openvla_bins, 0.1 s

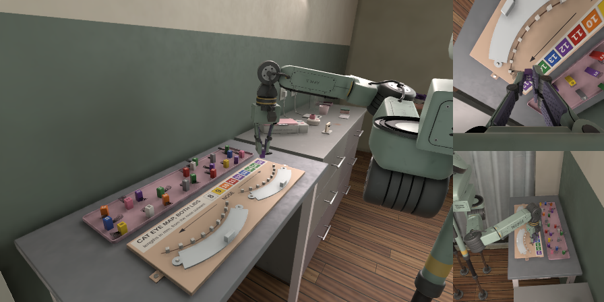R 124 -12 836, -1 92 38, -99 3 -11, 15. Base. Camera 391, 1 -92 -38

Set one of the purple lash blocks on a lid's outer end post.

139 130 133 129 135 132 17 128 128 128
